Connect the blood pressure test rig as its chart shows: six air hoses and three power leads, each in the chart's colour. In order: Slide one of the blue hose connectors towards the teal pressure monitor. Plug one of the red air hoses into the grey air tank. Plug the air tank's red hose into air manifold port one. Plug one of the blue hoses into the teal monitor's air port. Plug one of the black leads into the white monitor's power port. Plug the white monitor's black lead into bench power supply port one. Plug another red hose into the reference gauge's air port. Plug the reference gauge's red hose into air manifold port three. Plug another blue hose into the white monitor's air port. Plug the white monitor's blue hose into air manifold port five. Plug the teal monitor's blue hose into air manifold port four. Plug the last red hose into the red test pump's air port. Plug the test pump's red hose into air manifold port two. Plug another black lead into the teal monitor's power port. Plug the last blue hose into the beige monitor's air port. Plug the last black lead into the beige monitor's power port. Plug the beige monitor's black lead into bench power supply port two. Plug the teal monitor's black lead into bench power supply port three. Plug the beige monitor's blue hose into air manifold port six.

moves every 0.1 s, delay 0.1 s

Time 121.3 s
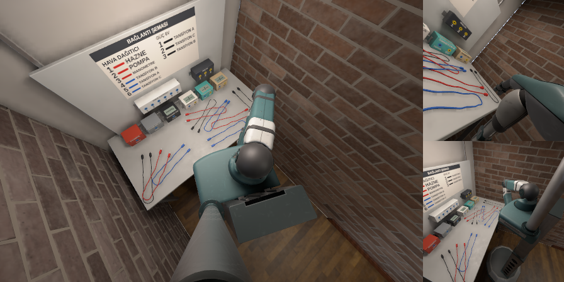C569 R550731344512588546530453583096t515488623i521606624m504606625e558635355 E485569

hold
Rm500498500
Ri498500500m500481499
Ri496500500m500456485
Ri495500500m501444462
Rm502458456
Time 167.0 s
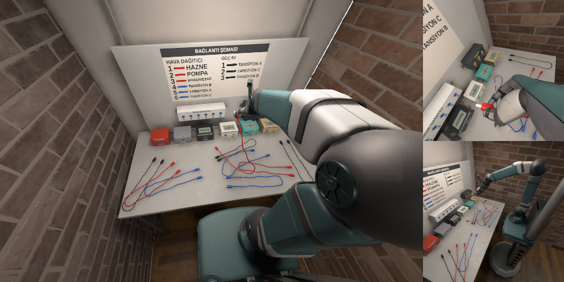C550 R526612380439562550577560520001t518535624i518558625m507545563e539537259 E493550

R455492490493503508500
R455514504494502507500
R456532513495500505500
R458540515496500504500
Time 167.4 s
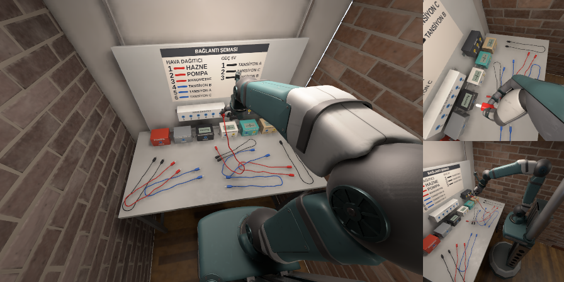C550 R509612378435559548571570511001t518535624i518558625m507545563e539536265 E493550

R459543513496500504500t503522491
R460544511496500503500
R460544510496500503500
R460544508497501503500
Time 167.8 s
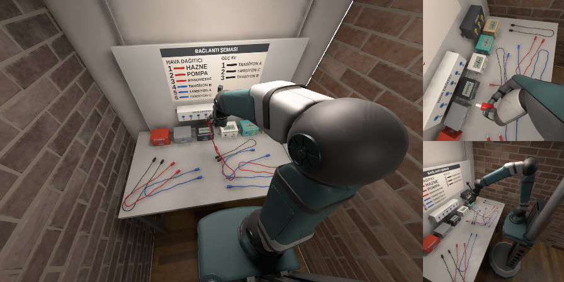C550 R493630383432559544568573506001t518535624i518558625m507545563e532538283 E493550

R459544506497501503500
R459544504496501503500
R460544504496501502500
R461545503496501502500
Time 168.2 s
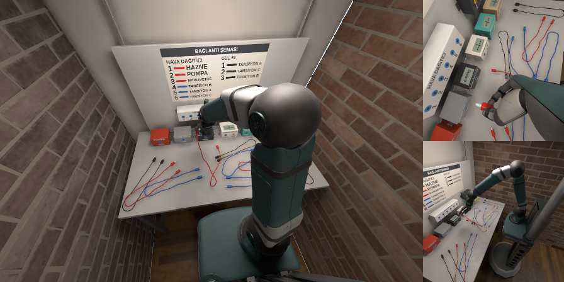C550 R476648386431559542565576501001t519535624i518558625m507545563e522544298 E493550

R461546502497501502500
R463547501497501502500
R466549502497501501500
R470551504497502501500
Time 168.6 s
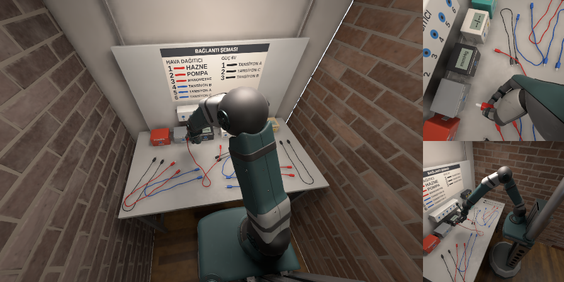C550 R461668387430559540563578496001t519535624i518558625m507545563e510555312 E493550

R478553508497503501500t503522491
R486553512498504501500
R493545517499504501500
R498533519500503500500
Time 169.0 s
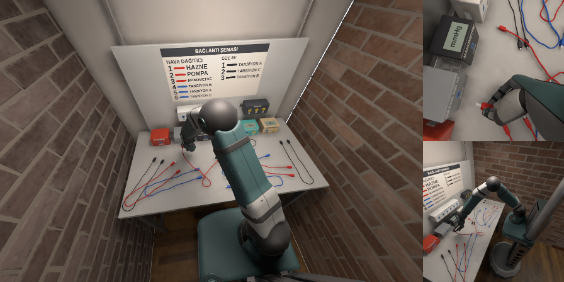C550 R453690391431560541562578489001t520535624i518558625m507545563e501570323 E493550

R500519518500502500500
R500510514500502500500
R500504508t501519493i501480492
Rt500512496i500487495
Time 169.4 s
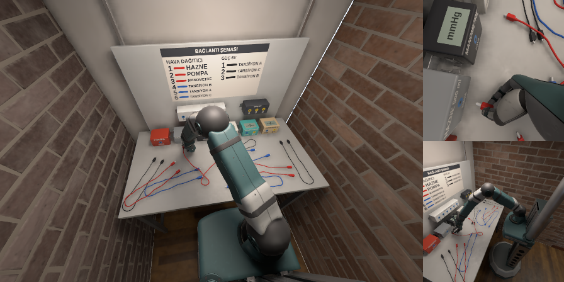C550 R453697398433560543561578487001t520535624i518558625m507545563e500577327 E493550

Rt500509497i501491497
Rt499509498
hold
hold
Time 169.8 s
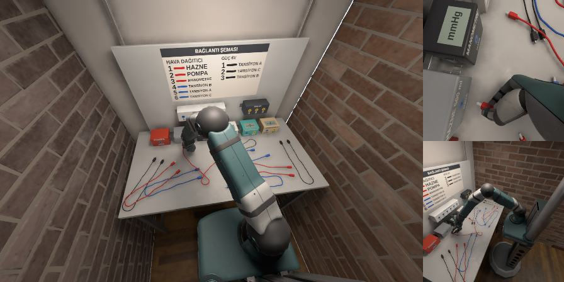C550 R453697398433560543561578487002t521534624i516558625m507545563e500577327 E493550

hold
hold
hold
hold
Rt498510497
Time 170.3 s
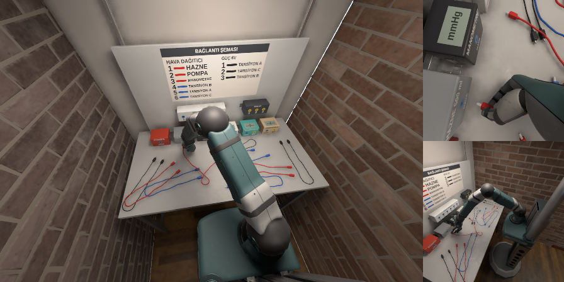C550 R453697398433560543561578487002t520534624i516558625m507545563e500577327 E493550

hold
hold
hold
hold
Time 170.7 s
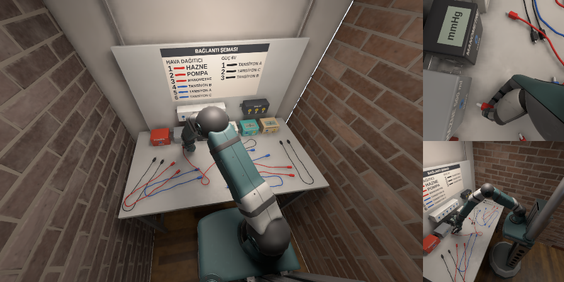C550 R453697398433560543561578487002t519534624i516558625m507545563e500577327 E493550

hold
R500500501502498501500
R500500503505496501500
R500501504508495502500
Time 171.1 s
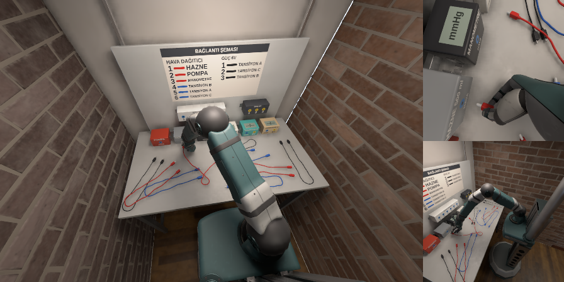C550 R453697399431558543561579492002t519534624i516558625m507545563e500577328 E493550

R500501506509494502500
R500501508510493502500
R499501509510494502500
R499501509507496501500
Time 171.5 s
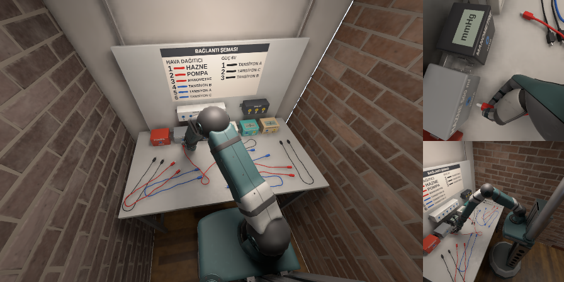C550 R452697402425550544559581508002t519534624i516558625m507545563e500578329 E493550

R500500507503498500500
R500500504
hold
hold
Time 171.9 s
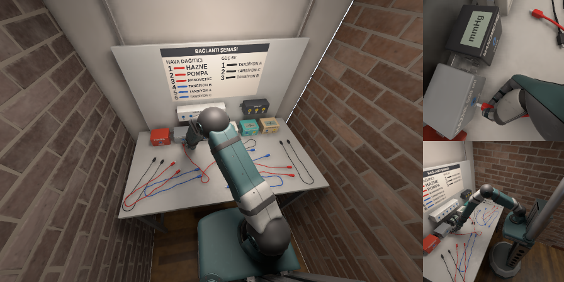C550 R452697404424549544559580512002t519534624i516558625m507545563e500579329 E493550

hold
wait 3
Rt499509497
hold
R500500501
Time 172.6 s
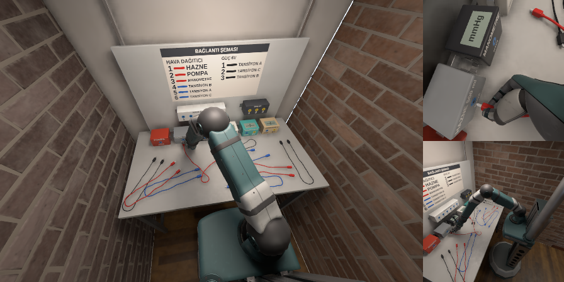C550 R452697404424549544558580512002t518534624i516558625m507545563e500579329 E493550

R500500502
R501500502
R501500503
R500500503
